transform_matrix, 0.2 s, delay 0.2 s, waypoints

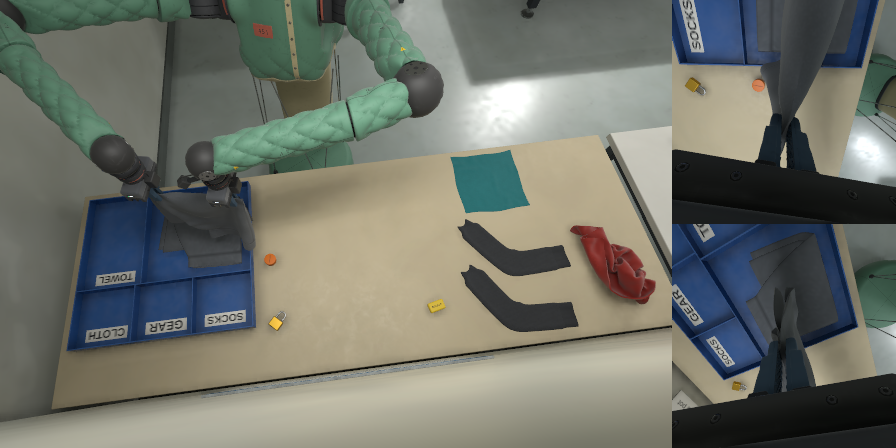R 751 -272 347, 0 0 -100, -100 0 0, 7. L 752 -52 346, -1 0 -100, -100 0 1, 8. Base. Camera 1161 293 1237, -37 -5 -93, -8 100 -2
right matrix: -0.002 -1.000 -0.004 0.751 -1.000 0.002 -0.002 -0.272 0.002 0.004 -1.000 0.347; gripper: 0.007
left matrix: -0.003 -1.000 -0.007 0.752 -1.000 0.003 0.001 -0.052 -0.001 0.007 -1.000 0.346; gripper: 0.008
base: 0.000 0.000 0.000

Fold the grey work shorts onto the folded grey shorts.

right matrix: 0.088 -0.996 0.000 0.804 -0.996 -0.088 -0.005 -0.308 0.005 0.000 -1.000 0.347; gripper: 0.004
left matrix: 0.087 -0.996 0.003 0.785 -0.996 -0.087 0.005 -0.089 -0.004 -0.004 -1.000 0.346; gripper: 0.006
